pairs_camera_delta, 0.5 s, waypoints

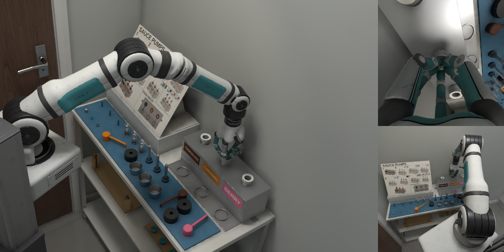R 138 101 1721, -9 76 64, -76 -46 45, 10, tips 0 -14 146, 13 -4 146, 8 10 146, -7 10 146, -12 -4 146. Base. Camera 1330, 9 -76 -64

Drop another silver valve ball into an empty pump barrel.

position x=+0 y=+1 z=+1 grip=+3 thumb thumb_x=+0 thumb_y=-1 thumb_z=+0 index index_x=+1 index_y=+0 index_z=+0 middle middle_x=+1 middle_y=+1 middle_z=+0 ring ring_x=-1 ring_y=+2 ring_z=+0 little little_x=-2 little_y=+0 little_z=+0 | base forward=+0 left=+0 turn_left=+0.0
